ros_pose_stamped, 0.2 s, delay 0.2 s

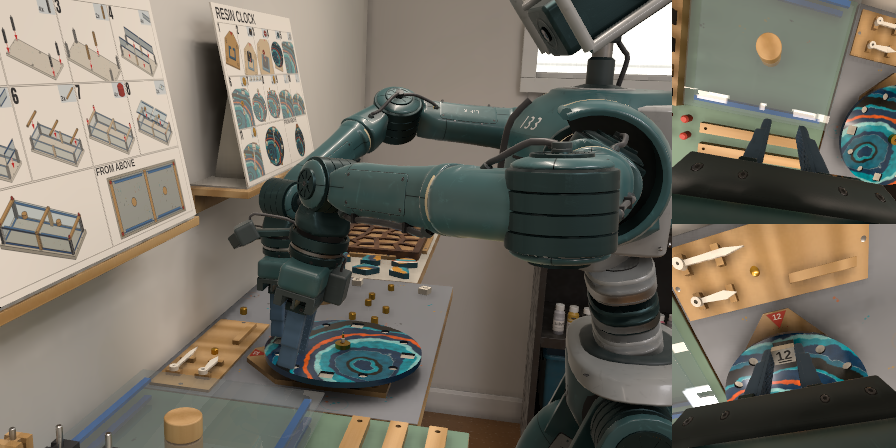R 487 76 62, 1 0 -100, 1 -100 0, 29. L 383 347 141, 20 -1 -98, -1 -100 0, 35. Base. Camera 149 1116 482, 23 -95 -22, -97 -24 2
right_pose: {position: {x: 0.4871, y: 0.0762, z: 0.0617}, orientation: {x: -1.000, y: -0.005, z: -0.006, w: 0.002}}
right_gripper: {position: 0.0289}
left_pose: {position: {x: 0.3832, y: 0.3467, z: 0.1409}, orientation: {x: 0.995, y: -0.006, z: 0.102, w: 0.002}}
left_gripper: {position: 0.0354}
base: {forward: 0.0000, left: 0.0000, turn_left: 0.000}

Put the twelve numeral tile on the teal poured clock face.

right_pose: {position: {x: 0.4870, y: 0.0763, z: 0.0575}, orientation: {x: -1.000, y: 0.000, z: -0.004, w: 0.000}}
right_gripper: {position: 0.0164}
base: {forward: -0.0001, left: -0.0001, turn_left: 0.000}
